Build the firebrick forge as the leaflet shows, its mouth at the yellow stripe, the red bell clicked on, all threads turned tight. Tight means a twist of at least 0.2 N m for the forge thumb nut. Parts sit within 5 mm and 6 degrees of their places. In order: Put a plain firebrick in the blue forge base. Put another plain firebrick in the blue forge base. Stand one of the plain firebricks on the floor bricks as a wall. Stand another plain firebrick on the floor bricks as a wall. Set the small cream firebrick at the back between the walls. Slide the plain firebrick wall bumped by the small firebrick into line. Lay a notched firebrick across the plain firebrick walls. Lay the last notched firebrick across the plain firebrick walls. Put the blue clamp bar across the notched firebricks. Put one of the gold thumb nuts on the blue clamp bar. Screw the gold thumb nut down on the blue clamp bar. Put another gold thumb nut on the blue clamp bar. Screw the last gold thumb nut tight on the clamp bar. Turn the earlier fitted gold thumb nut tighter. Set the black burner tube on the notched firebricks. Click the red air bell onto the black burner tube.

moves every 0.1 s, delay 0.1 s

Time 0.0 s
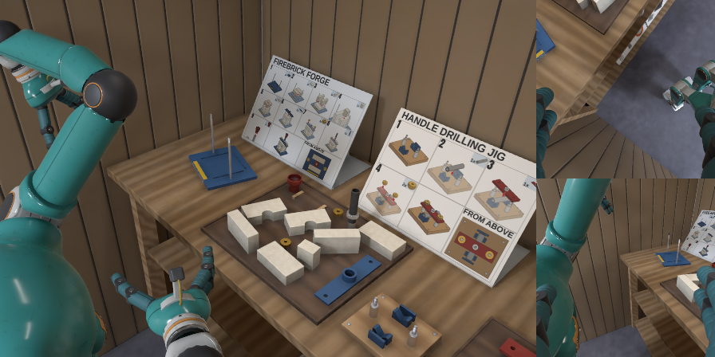C534 R459649399464514592593502536126t500425646i512574647m488574647e489706311 L391643499541591499475510404126t500575645i512426647m488426647e429601460

hold
R500497500e497493492 L500497500
R499489500e493479480 L499490499e498490500
R498480499500500499500e490467476 L498481499500500499500e497482499
R499475499e490463479 L498476499e496478498
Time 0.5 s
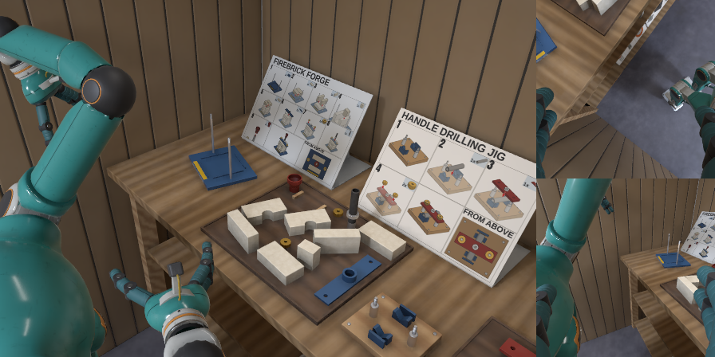C534 R459644398464514592593501536126t500425646i512574647m488574647e487697304 L390638499541591499476511404126t500575645i512426647m488426647e428597460

R500475500e490465482 L499475500e496478497
R501479501e489470486 L501479501e498480497
R502486501e488479489 L502486501e501484497
R502496501500500501500e491490491 L502495501500500501500
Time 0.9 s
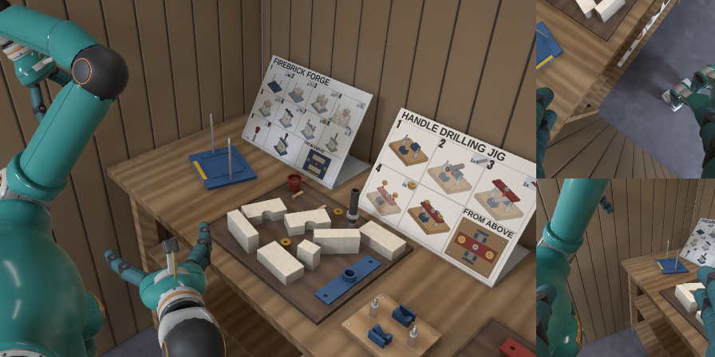C534 R459635399464515592593501536126t500425646i512574647m488574647e483684298 L390629499542591499476511404126t500575645i512426647m488426647e427588459

L502500501
hold
hold
hold
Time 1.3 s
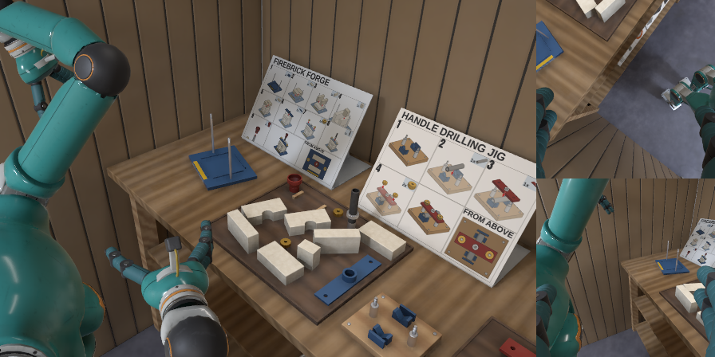C534 R459635399464514592593502536126t500425646i512574647m488574647e482683297 L391629499541591499475510404126t500575645i512426647m488426647e428588459

hold
L498500500
L495500500501499501500
R500500500 L489499499501498502500e499500507
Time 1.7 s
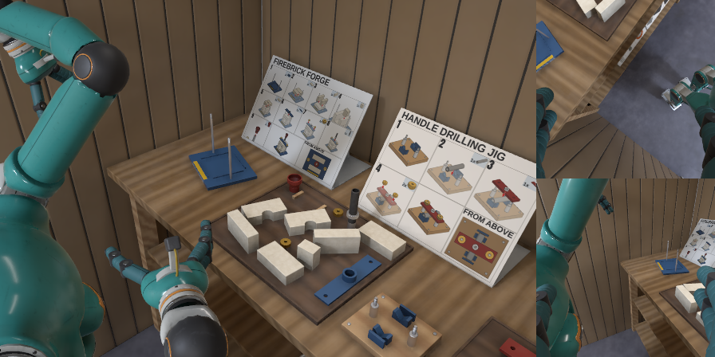C534 R459635399464514592593501536126t500425646i512574647m488574647e482683297 L390629499540592500476511404126t500575645i512426647m488426647e428588459

L483498499501497502500e499501513
L478498498502497503500e497501517
L474498497502496505500e497501519
L469497494502495506500e496501523
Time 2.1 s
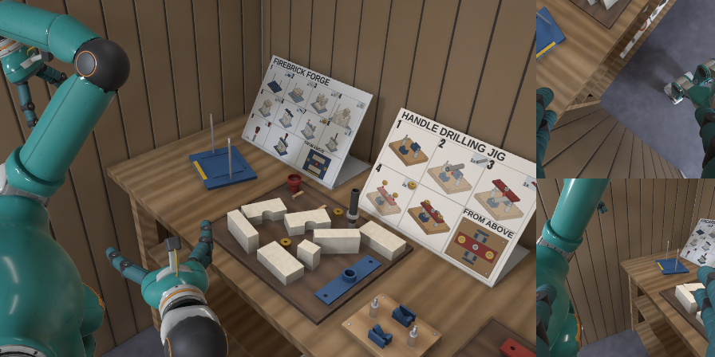C534 R459635399464514592593501536126t500425646i512574647m488574647e482683297 L381628498536593505480512403126t500575645i512426647m488426647e426588466

L466497490502494507500e494502526
L464496485501493509500e493503528
L464495479500492510500e492505531
L466493474499492511500e490506533
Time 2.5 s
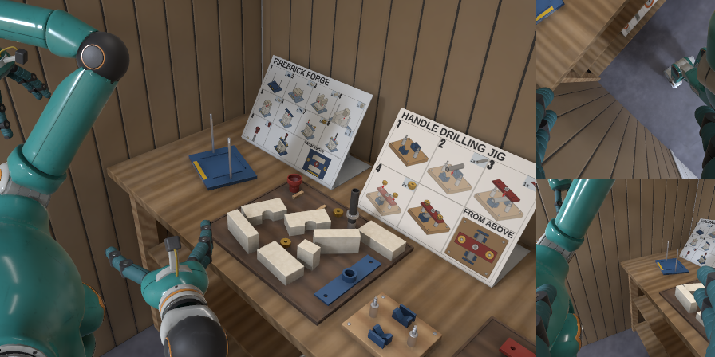C534 R459635399464514592593501536126t500425646i512574647m488574647e482683297 L365627492523597510489512401126t500575645i512426647m488426647e423589478

L469492469497492512500e488508534
L474490464495491513500e486509534
L480488459494490513500e485511535
L488486456492490513500e482512535
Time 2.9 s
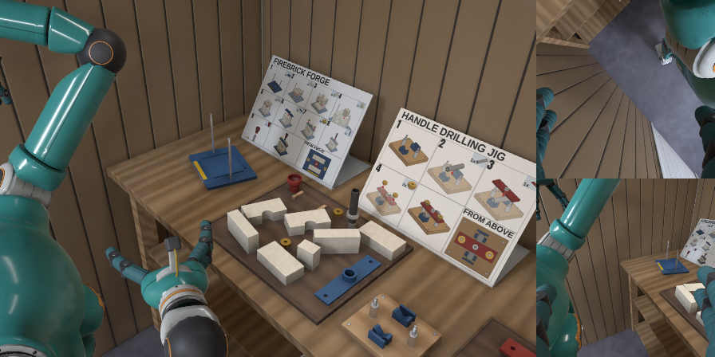C534 R459635399464514592593501536126t500425646i512574647m488574647e482683297 L353622476504600506501506400126t500575645i512426647m488426647e417593492

L498485456491490512500e481514534
L507484456489490512500e480515533
L516484459488489511500e478515531
L525484464488489509500e477516529
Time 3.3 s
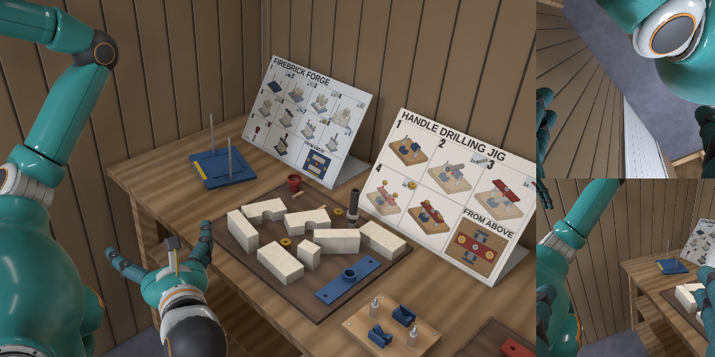C534 R459635399464514592593501536126t500425646i512574647m488574647e482683297 L356615457486599491517494402126t500575645i512426647m488426647e408598506

L532486469487489508500e476517527
L536488476487489506500e475517525
L540490483488489505500e475516522
L541493490489489504500e476515519
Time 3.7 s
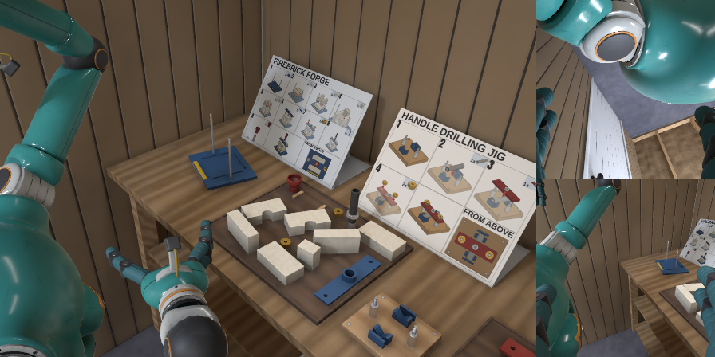C534 R459635399464514592593501536126t500425646i512574647m488574647e482683297 L371610446479593471534479408126t500575645i512426647m488426647e398605516

L541496495490489503500e476515517
L538499500491490502500e477513514
L535501504492491502500e480513512
L530501506493492501500e482510509
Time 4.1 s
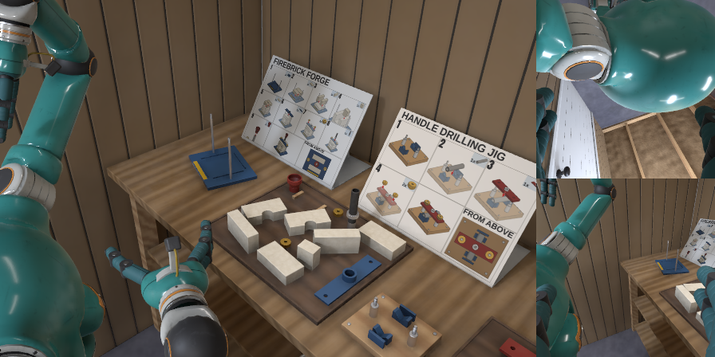C534 R459635399464514592593501536126t500425646i512574647m488574647e482683297 L388609445480587456548469418126t500575645i512426647m488426647e389611522

L525502507495494501500e485508507
L520503507496495500500e488506505
L515503506497496500500e492506504
L509502504499497500500e494503502
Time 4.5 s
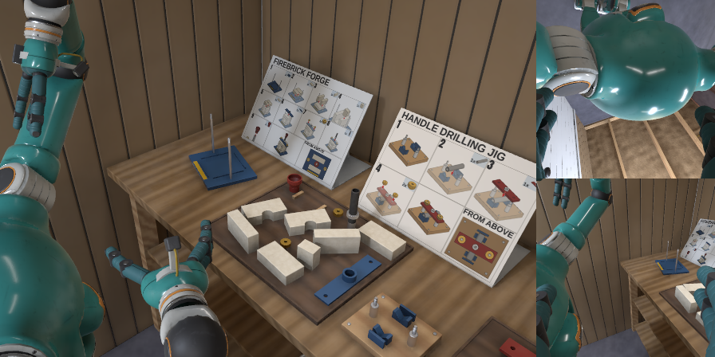C534 R459635399464514592593501536126t500425646i512574647m488574647e482684297 L397610448483584449554465424126t500575645i512426647m488426647e384614525

hold
L500500500
hold
hold
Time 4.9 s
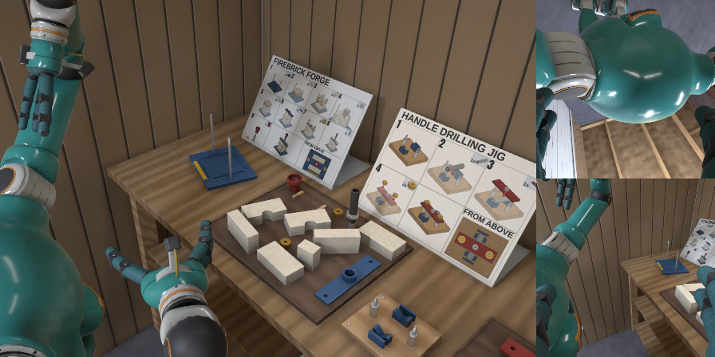C534 R459635399464514592593501536126t500425646i512574647m488574647e482683297 L398611449483584449555465424126t500575645i512426647m488426647e383614525

hold
L503501499500499500500
L509504499501498500500
L518507498502496500500
L527511497503494500500
L535515497505492500500e511497497
